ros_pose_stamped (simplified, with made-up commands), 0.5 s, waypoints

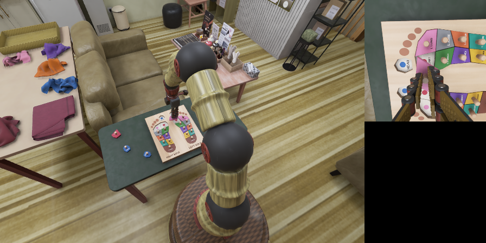R 623 -124 106, 0 -1 -100, -100 7 0, 10. Base. Camera 41 154 967, 48 -28 -83, -50 -87 0
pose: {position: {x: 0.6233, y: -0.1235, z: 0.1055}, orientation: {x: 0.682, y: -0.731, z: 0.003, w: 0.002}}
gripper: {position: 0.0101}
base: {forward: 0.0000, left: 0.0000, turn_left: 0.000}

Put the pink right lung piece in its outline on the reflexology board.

pose: {position: {x: 0.6292, y: -0.0169, z: 0.0929}, orientation: {x: 0.786, y: -0.618, z: 0.000, w: 0.002}}
gripper: {position: 0.0007}
base: {forward: 0.0000, left: 0.0001, turn_left: 0.000}
